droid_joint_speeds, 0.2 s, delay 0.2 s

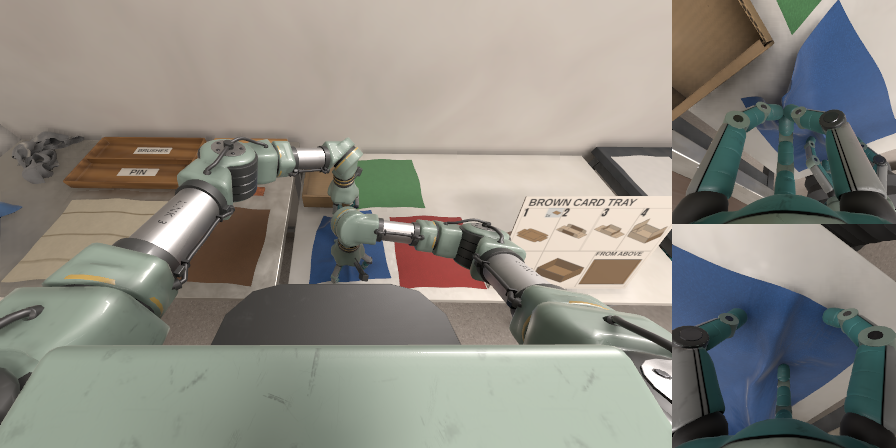R joints 49 19 -84 103 86 -111 32, 377 -34 814, 0 0 -100, 8 100 0, 94, tips 0 -54 147, 48 28 146, -48 27 146. L joints 77 1 -105 60 -118 83 -57, 550 -23 871, 0 0 -100, -8 -100 0, 0, tips 0 8 145, 7 -5 145, -5 0 142. Torso joints 472. Base. Head 0 57. Camera 96 -1 1494, 54 0 -84, 0 -100 0

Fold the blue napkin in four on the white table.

[-0.01, 0.00, 0.00, -0.01, -0.02, 0.01, -0.01, 0.47, 0.000, 0.000, 0.000, -0.009, -0.007, 0.004, 0.008, -0.007, 0.004, 0.00, 0.00, 0.00, 0.00, 0.00, 0.00, 0.00, 0.81, 0.000, 0.000, 0.000, 0.000, 0.000, 0.000, 0.000, 0.000, 0.000, 0.000, 0.000, 0.000, 0.00, 0.00, 0.00]
